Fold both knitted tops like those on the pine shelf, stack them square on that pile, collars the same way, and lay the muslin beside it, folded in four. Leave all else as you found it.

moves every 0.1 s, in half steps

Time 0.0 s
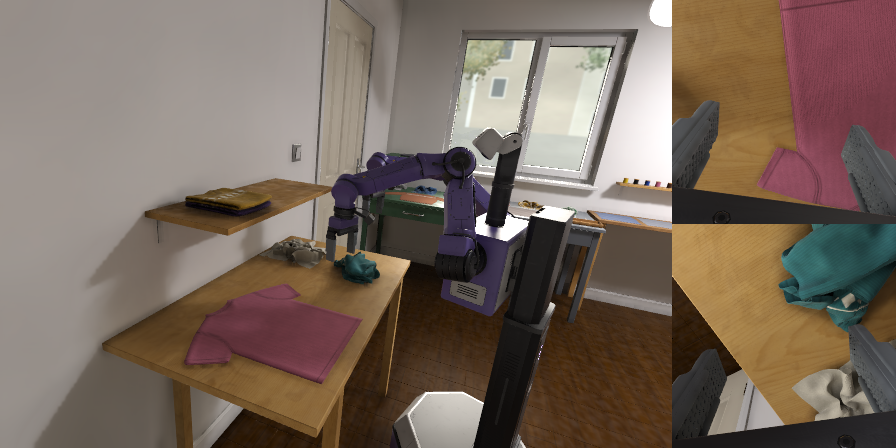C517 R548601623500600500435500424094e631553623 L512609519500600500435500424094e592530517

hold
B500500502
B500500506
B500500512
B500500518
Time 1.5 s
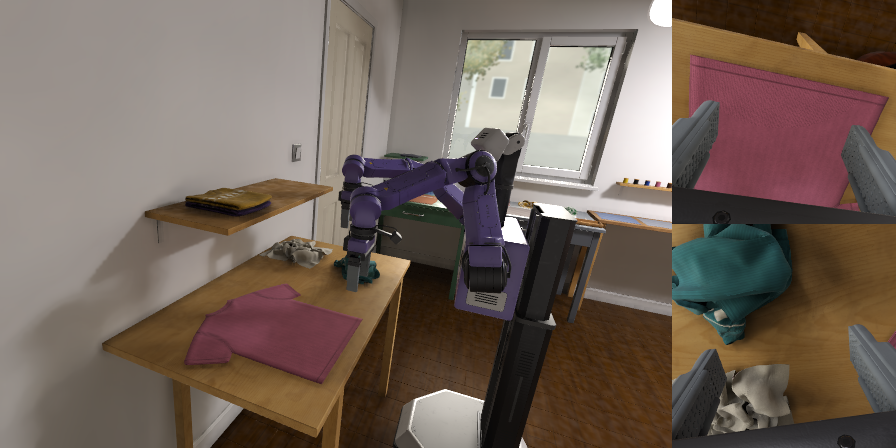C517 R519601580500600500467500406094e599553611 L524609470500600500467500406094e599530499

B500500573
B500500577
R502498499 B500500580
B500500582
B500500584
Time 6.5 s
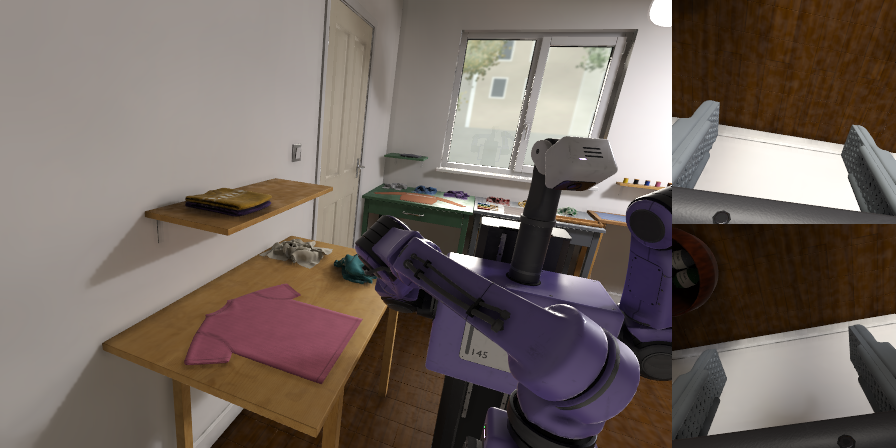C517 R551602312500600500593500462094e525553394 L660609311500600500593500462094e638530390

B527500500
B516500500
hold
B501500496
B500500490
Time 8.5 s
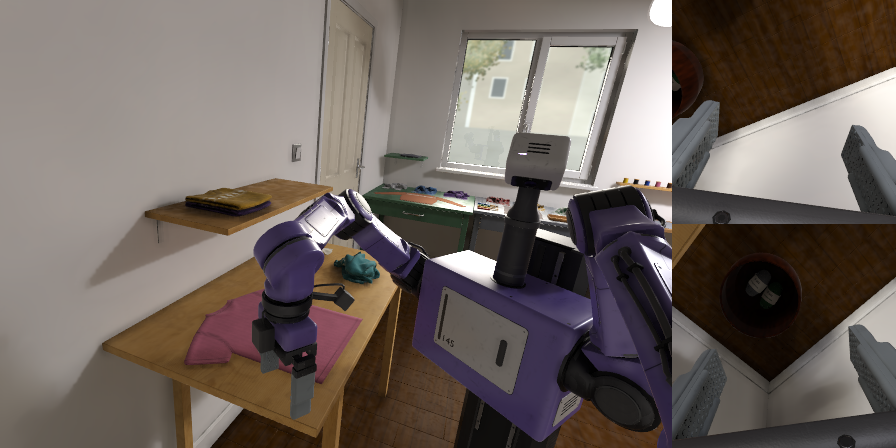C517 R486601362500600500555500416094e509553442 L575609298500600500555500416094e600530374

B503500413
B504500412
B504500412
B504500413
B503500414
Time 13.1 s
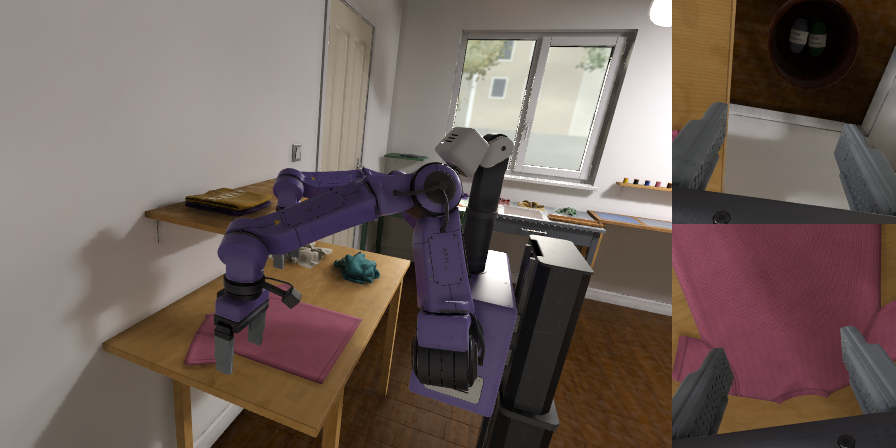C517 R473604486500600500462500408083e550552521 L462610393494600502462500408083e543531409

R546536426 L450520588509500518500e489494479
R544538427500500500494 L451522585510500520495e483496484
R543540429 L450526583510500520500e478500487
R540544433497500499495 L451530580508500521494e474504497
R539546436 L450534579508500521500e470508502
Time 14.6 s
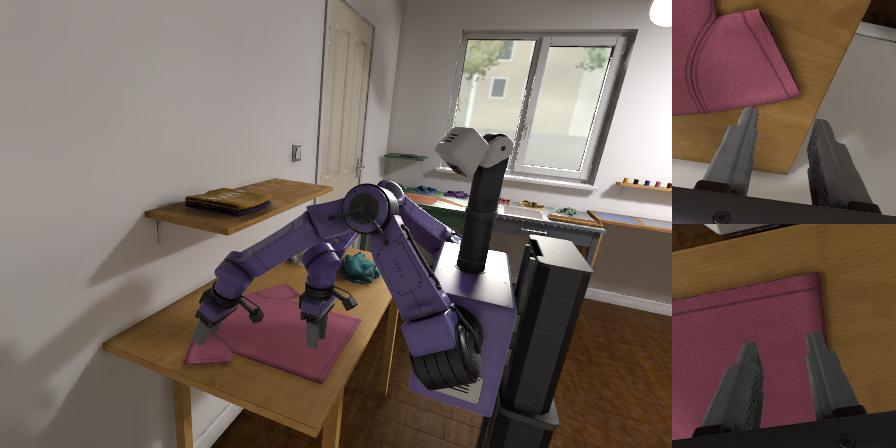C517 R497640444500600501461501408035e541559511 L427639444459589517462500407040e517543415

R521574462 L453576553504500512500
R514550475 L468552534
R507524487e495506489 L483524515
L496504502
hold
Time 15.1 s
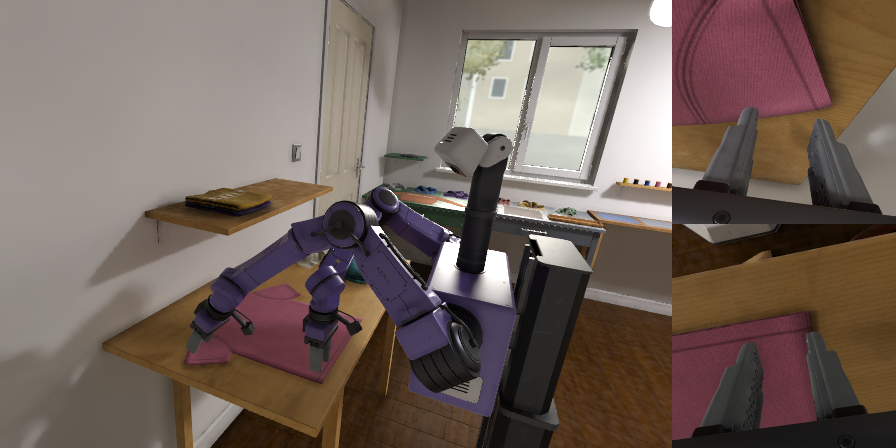C517 R500651439500600500461500408035e537563507 L421649451454587519462500407040e511552420

hold
hold
hold
R498512501 L497510499
R498524501 L492522497
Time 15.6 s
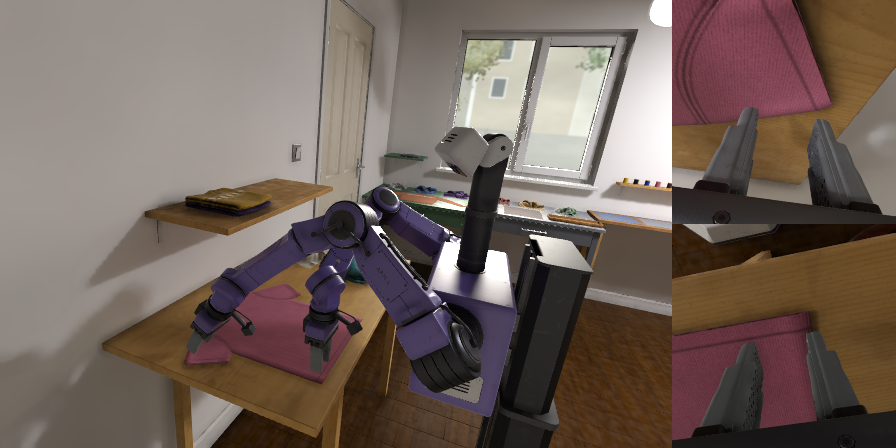C517 R500651439500600500461500408035e537563507 L421649451454587519462500407040e510552420

R498532501 L489530496
R498530501 L492528497
R500526500 L495522498501500502500
R503520501 L497518499
R502516499 L499514498
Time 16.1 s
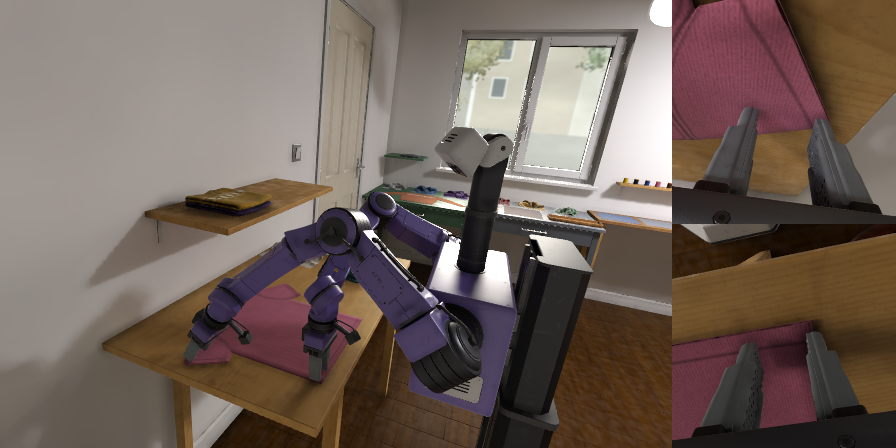C517 R500657439500600500461500408035e535566506 L419656450454587519462500408040e507556419

R500512500 L500512500
R500510500 L500510500
R500508500 L500508500
hold
hold
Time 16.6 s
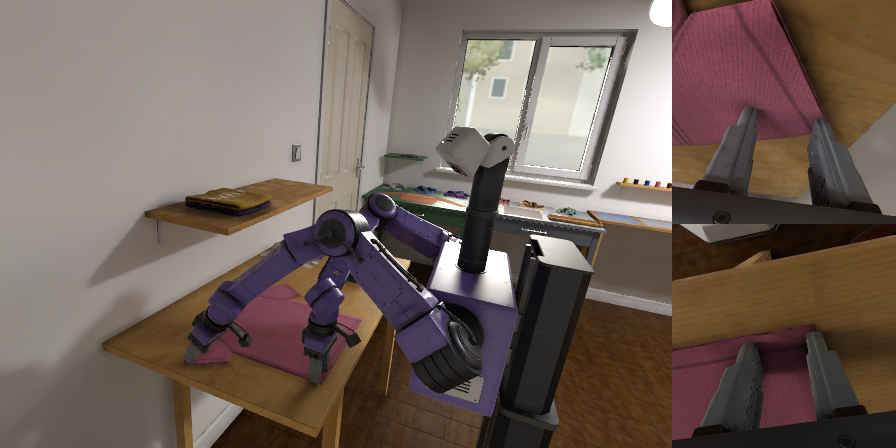C517 R500659439500600500461500408035e535567506 L419657450453586519462500407040e506556419

R502506504500500500496 L502506504499500498496
R502506508498500501492 L504506507499500498490
R503506510 L505506511
R503506510499500498496 L504506512500502500496
R503506510 L504506512
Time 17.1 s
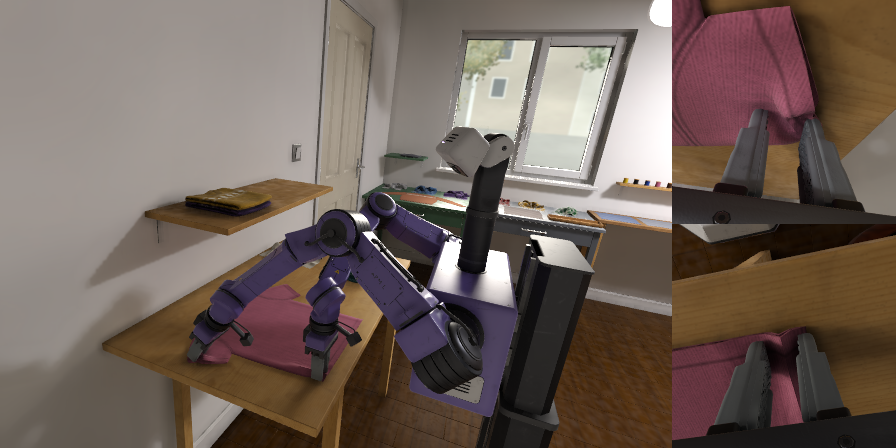C517 R501659440500600500461500408023e535567507 L419657451453586519462500407026e507557421

R502506508500500500496 L503506510501500497495
R502506508 L504504507501500497500
R502506508500500500496 L504504507499500498495
R502506508 L502504508
R501504506500500500496 L501504506500500500495
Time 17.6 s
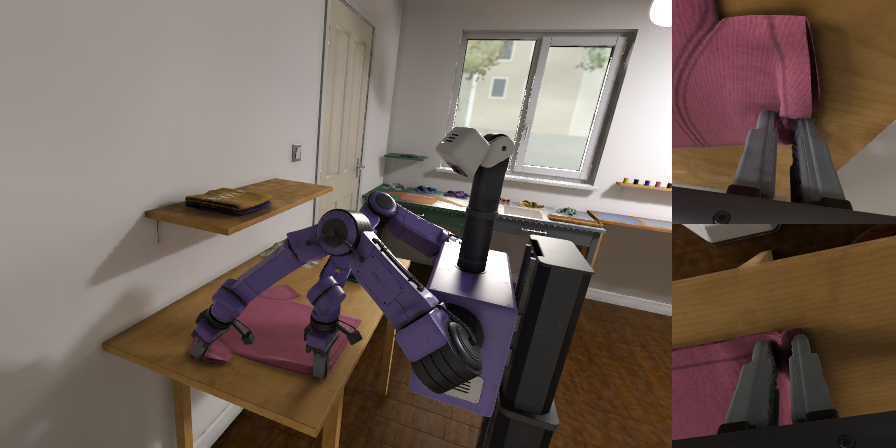C517 R501659441500600500461500408014e536567508 L420657453454587519462500408016e507557422

R501504506 L501504506
R500504504500500500497
hold
R499506503500500500503
R499504503500500500497 L501504502500500500497
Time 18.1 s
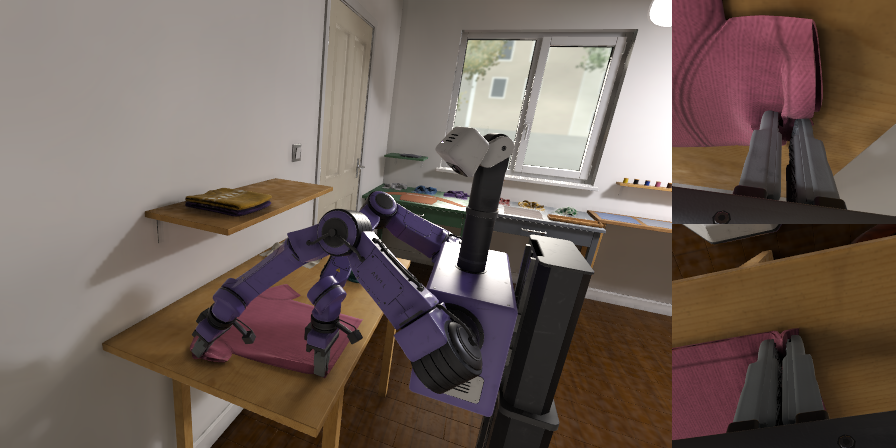C517 R501659442500600500461500408010e536566509 L420657453453586519462500408011e508557422

R501504502500500500497
L501504502499500498497
hold
L501504502501500497505
hold
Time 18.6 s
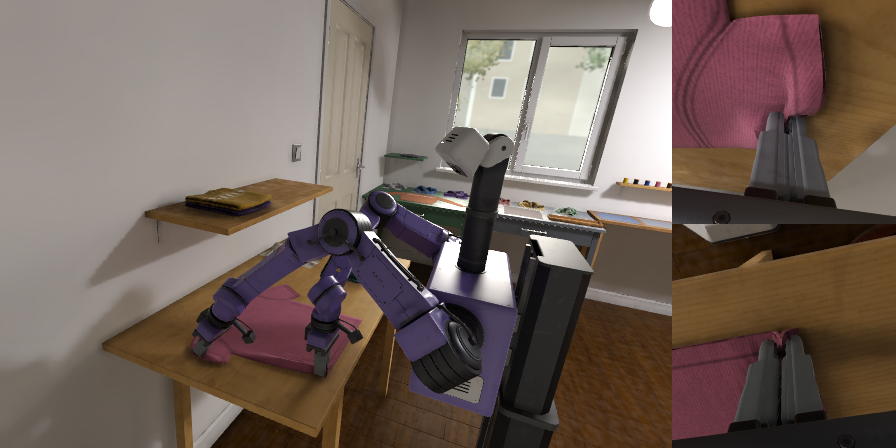C517 R501659442500600500461499408006e536566509 L420657454454587519462500408007e508557422

hold
L498504501500500500497
hold
hold
hold
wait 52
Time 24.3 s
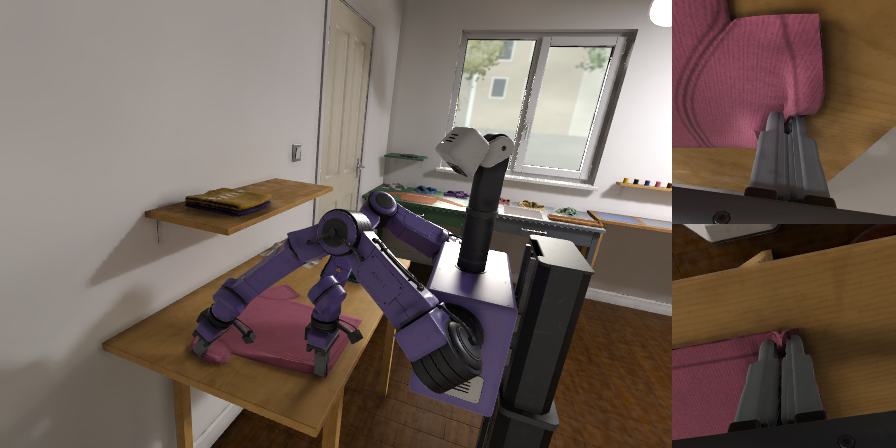C517 R501659442500600500461499408006e536566509 L420657454454587519462500408003e508557422

Le489498483
Le483494470
Le478494464
Le479496466
Le479498466
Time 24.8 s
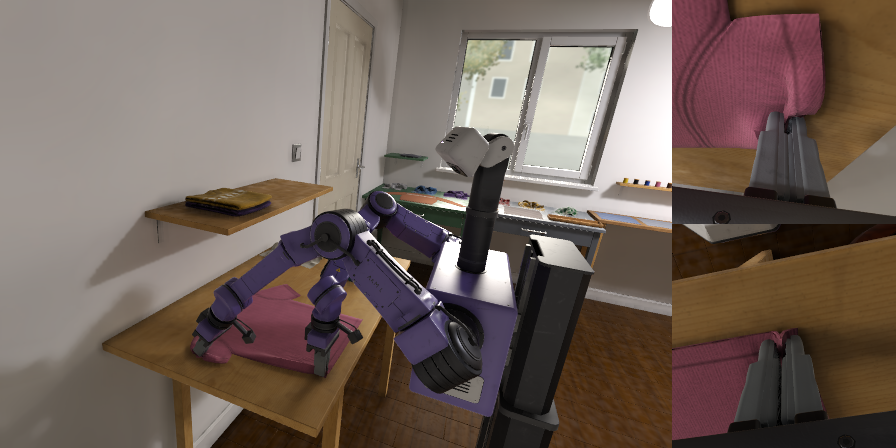C517 R501659442500600500461499408006e536566509 L420657454454587519462500408003e504556416

Le480500465
Le480500465
Le479502463
Le479504462
L500504500e477506458
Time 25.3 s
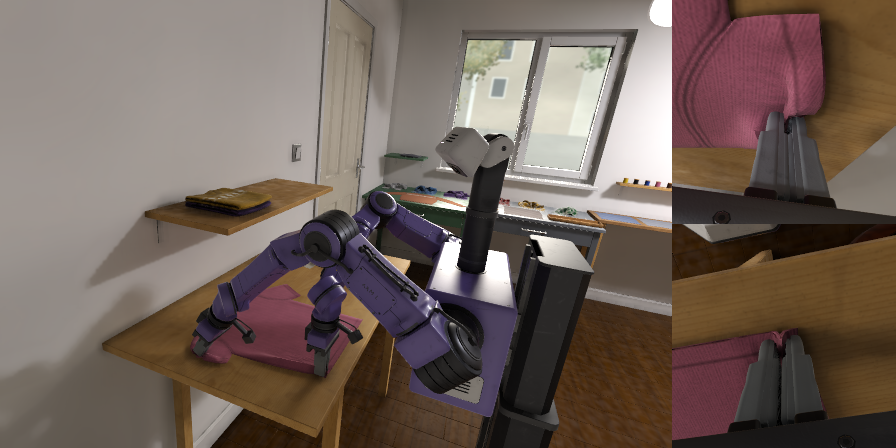C517 R501659442500600500461499408006e536566509 L420657454454587519462500408003e500556408

Le476508456
Le473512451
Le470518445
Le468524440
Le466532436
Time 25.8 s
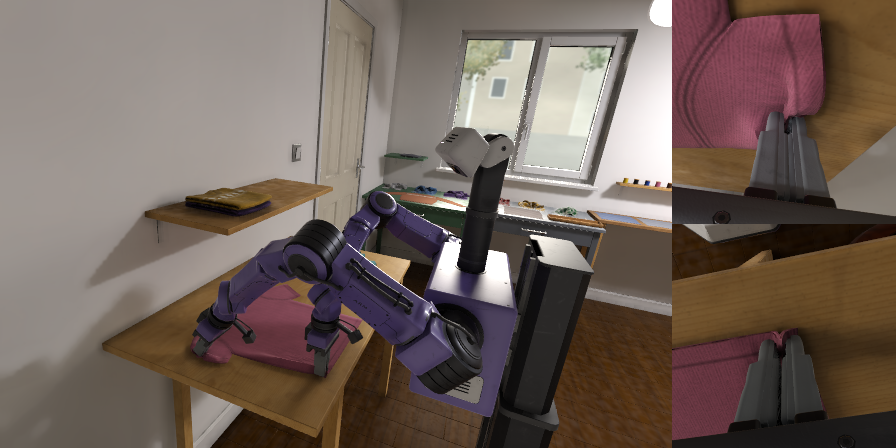C517 R501659442500600500461499408006e536566509 L420657454454587519462500408003e494558397

Le464540433
R500500504496500500500 L500492504
R500492504488500504500 L503476510
R502484508483500506500 L505462520
R504478509479500508500 L511454526
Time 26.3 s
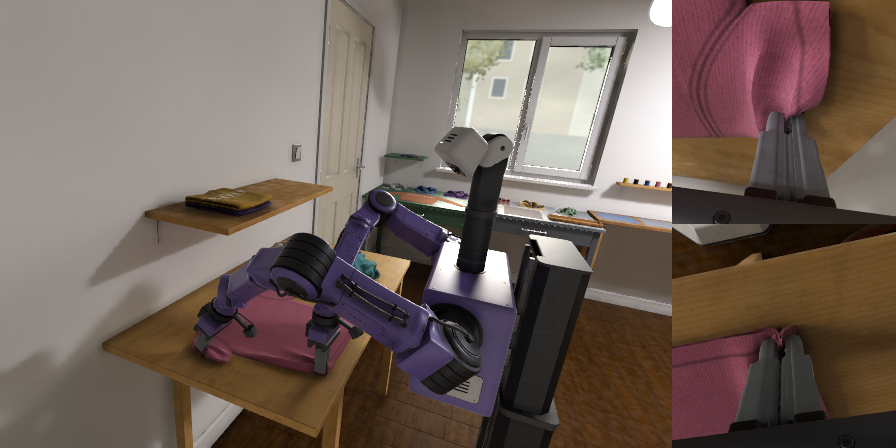C517 R502657443497600492462492408005e537566514 L421653456454587519462500408003e490562389

R504478509478500509500 L514452533
R504480509476500510500e525496559 L517452538e511486513
R504484513476500510500 L520454548e510488520
R506486517476500510500 L522458558e512490528
R509488518474500511500 L528466564e513492538
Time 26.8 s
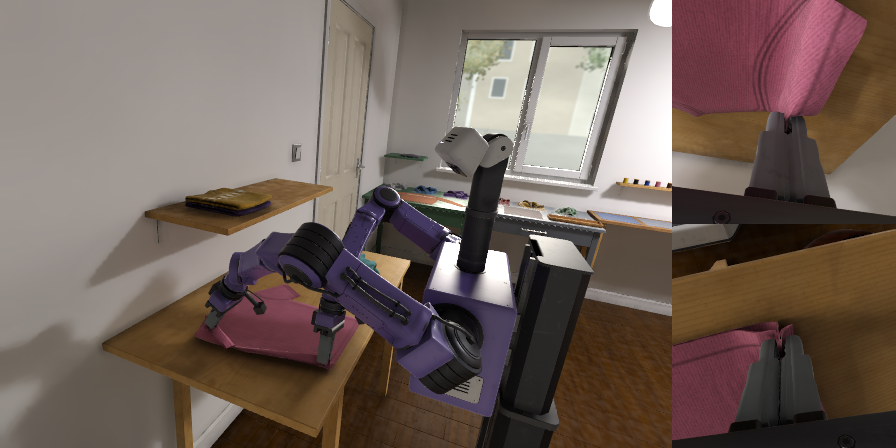C517 R503653446489596474463472411005e543566527 L425642466454587519462500408003e493558392

R510492520472500512500 L528474569e512496546
R508494521472500512495 L530482572e512500550
R509496522472500512500 L531488576e512506555
R509498522474500511500 L533500580
R510500524476500510500 L533510580
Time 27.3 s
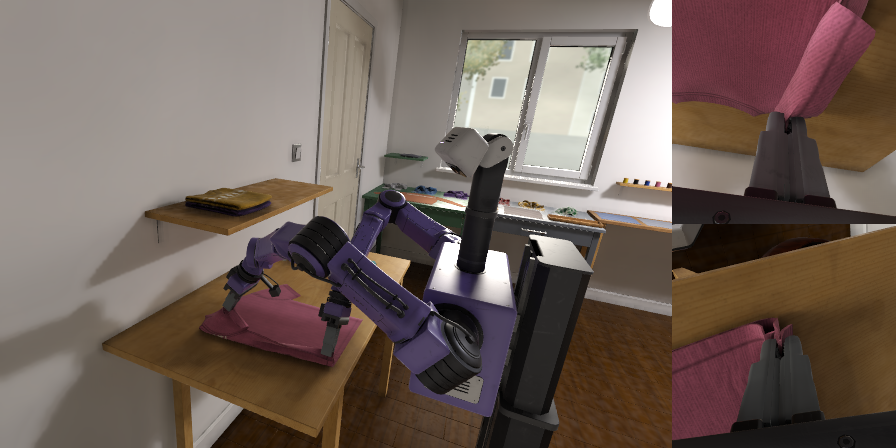C517 R505651451481587454467450420004e551571543 L433639483454587519462500407003e496559404

R509502522478500509500 L532522578
R508504521478500509500 L530532574
R508506516479500508500 L528534564
R507508514483500506500 L522534554e502538539
R504508513487500504500 L518534545e497538530
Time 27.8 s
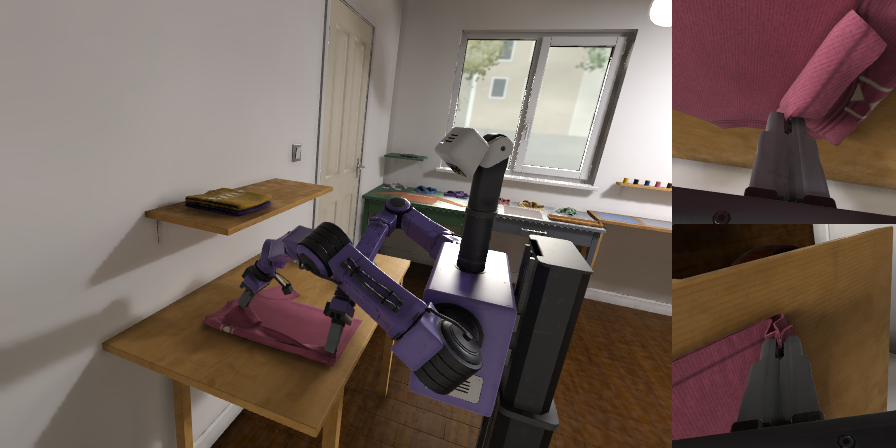C517 R507653455475577441470436429004e560579554 L439646499454587519462500407003e499566418

R504508512488500504500 L514534538e498536528
R503508510489500505500 L513536531
R504510509487500506500 L513536525
L507528514
hold
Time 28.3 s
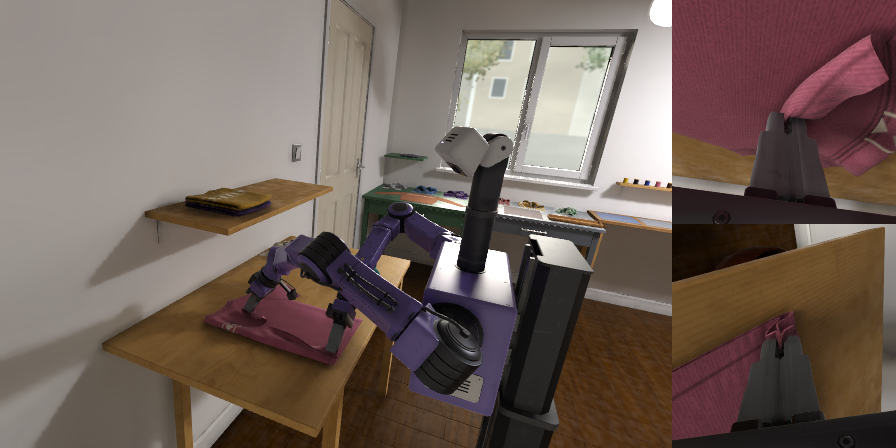C517 R507654457473571435473430434004e564584558 L442654505454587519462500407003e499573424

hold
hold
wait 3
R500500500 L500500500
hold
hold
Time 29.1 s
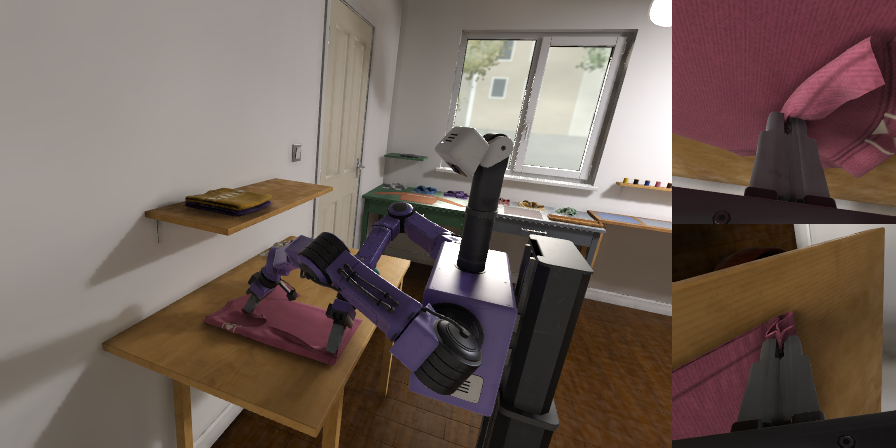C517 R507654457473571435473430434004e565584558 L441654504454587519462500408003e499573424

hold
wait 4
R501500502505500497510 L502500504500500500510
R503500505511500495500 L503500505500500500514
R504500507514500493500 L504500507
R504500507517500494508 L504500507500500500509
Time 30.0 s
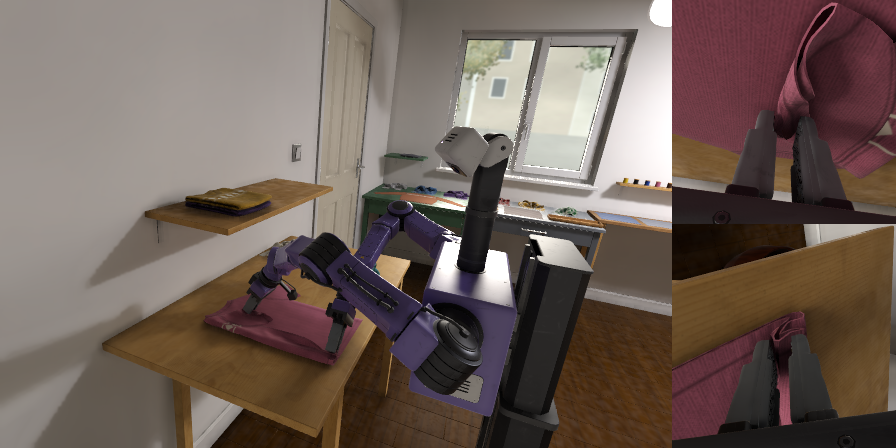C517 R508654458475575439471434431014e563582557 L442654505454587519462500408017e499573425

R504502507517500494500 L503500510
R502502508517500494500 L503500510
hold
hold
hold
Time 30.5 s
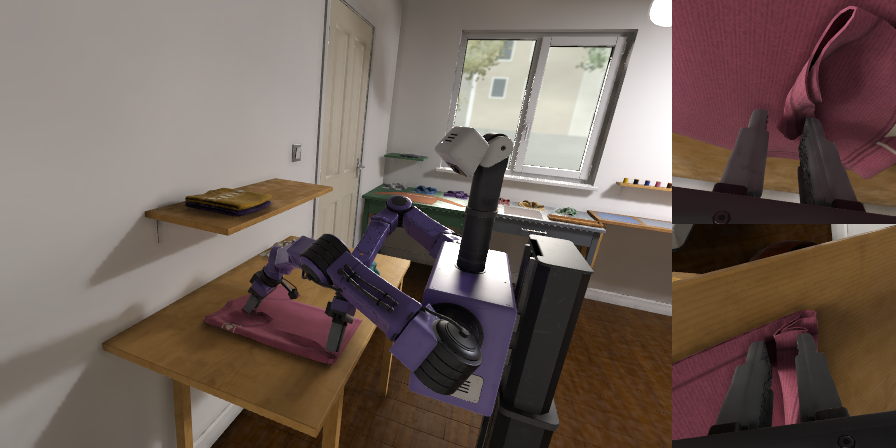C517 R508655459478582447469442425022e561578554 L442654507454587519462500408026e500574426

R504500509511500495497 L505500506503502501497
R509502518521500492500 L508502516506502499496
R510504524528500488490 L511502521508502498500
R510504524530500487500 L511502521508502498500
R510504524530500487509 L511500521506502499500
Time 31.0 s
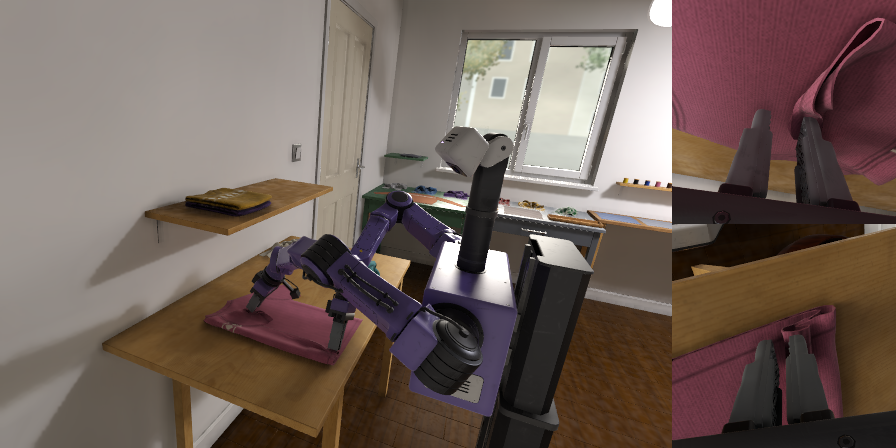C517 R510655463483590459465456417011e559572551 L444654510455586523461504408022e500575426

R512502523528500488500 L510500520506502499500
R512502523526500489500 L511498521508502498500
R509500522524500490500 L511498521508502498497
R508498521524500490500 L511498521506502499500
R508498521522500491500 L510496520505502497500
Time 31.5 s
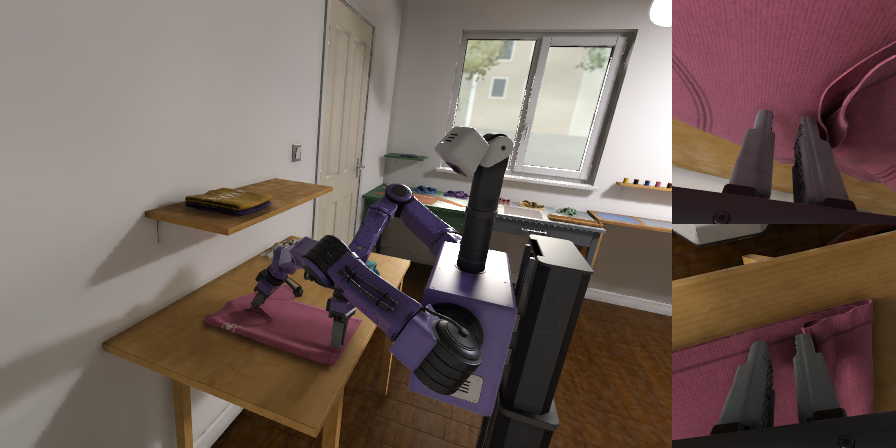C517 R512656468491597478462477410020e556565544 L446654515456585528460509409019e501576428

R509498522522500491500 L508496516505502497500
R510496524522500491503 L508494512505502497504
R512488528519500493500 L511488504502500499500
R511476530513500496504 L514476497498500501503e501484493
R511460535509500496500 L520462490496500500500
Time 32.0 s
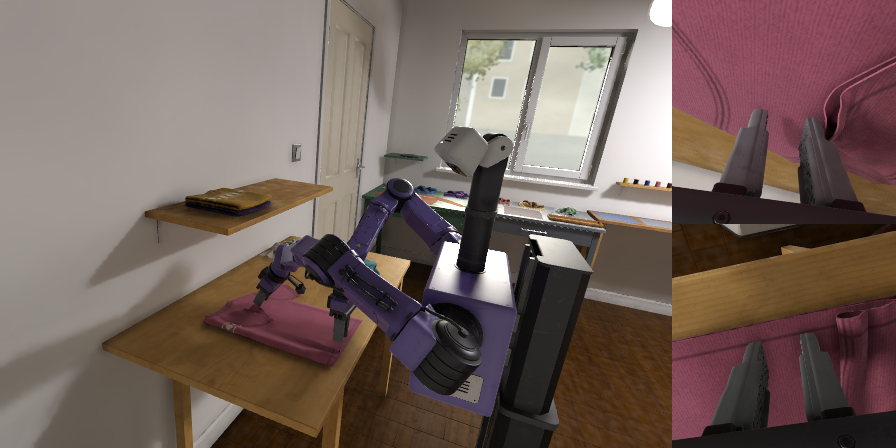C517 R514654474497600494461493408026e556560540 L449652517457585530459512410026e501575428

R508446538509500496504 L527452487495500498504
R506432544509500496500 L530440479495498498500
R507428541509500496500 L531438478495498498500
R505448529 L521454480
R503474514 L511478490
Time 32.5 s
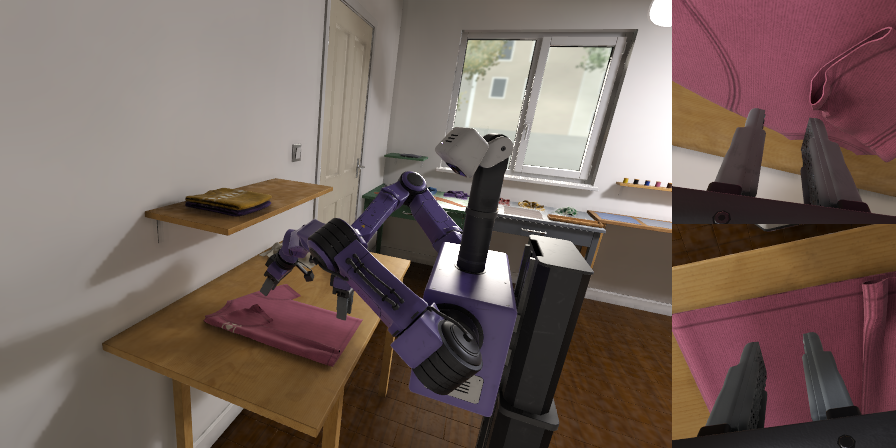C517 R516640483500600499461499408030e566554543 L455640513458586527460509409030e503564423

hold
R498500501 L498500501
hold
hold
hold
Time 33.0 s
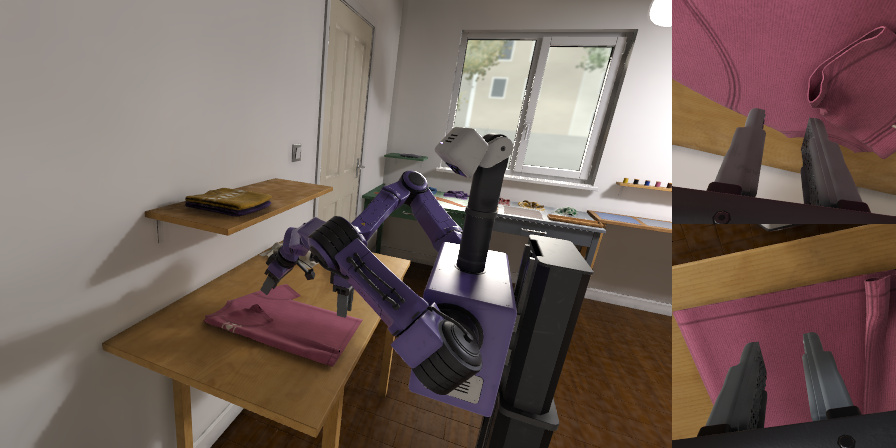C517 R516639483500600500461500408030e566554544 L455639513458587527460509409030e504564423

R512490537502500504500 L505494470496500496500
R522482576503500505500 L513488440493500490500
R530476601504500507500 L520480423490500489500
R527476603503500505503 L530482425489500487500e488464441
R518480598503500505500 L533486432488500486500
